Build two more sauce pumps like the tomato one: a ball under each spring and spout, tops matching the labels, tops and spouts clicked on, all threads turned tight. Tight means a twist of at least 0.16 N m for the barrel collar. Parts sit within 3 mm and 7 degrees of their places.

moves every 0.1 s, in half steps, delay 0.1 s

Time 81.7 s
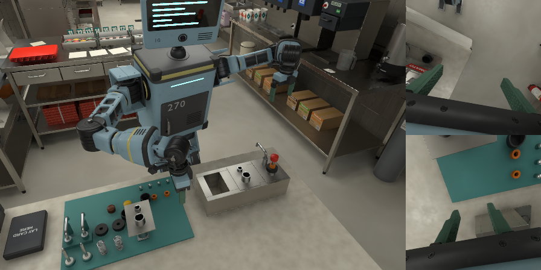C537 R478691406500600500466500594052e403639433 L596656531500600500585500553110e605627604

R403502451e435500517
R408504455e441502517
R417508460
R439506470
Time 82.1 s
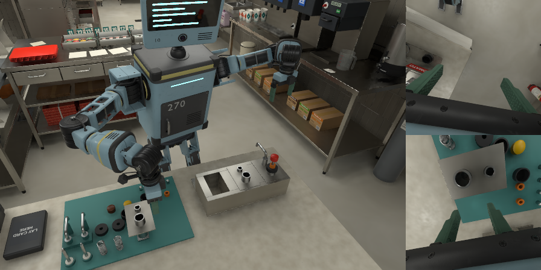C537 R457692395500600500466500594052e390639437 L596656531500600500585500553110e605628604

R459502479
R478504490
R491504495
R497502497
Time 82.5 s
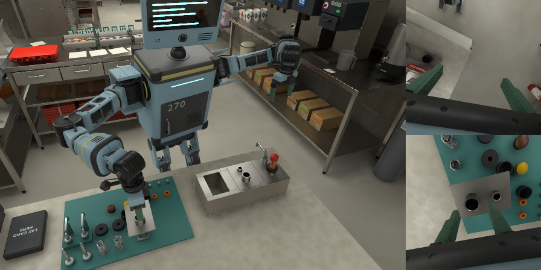C537 R449693392500600500466500594052e387640438 L596656531500600500585500553110e605627604

hold
hold
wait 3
R503500499
hold
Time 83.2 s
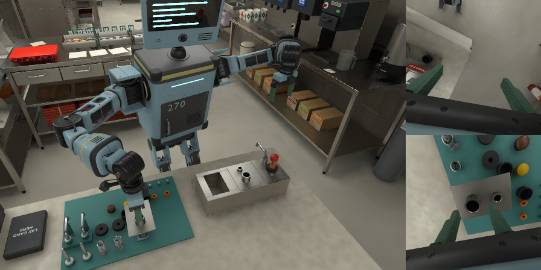C537 R449693391500600500466500594052e387640438 L596656531500600500585500553110e605627604

hold
hold
R500516500500500500494
R500532500
R500540500
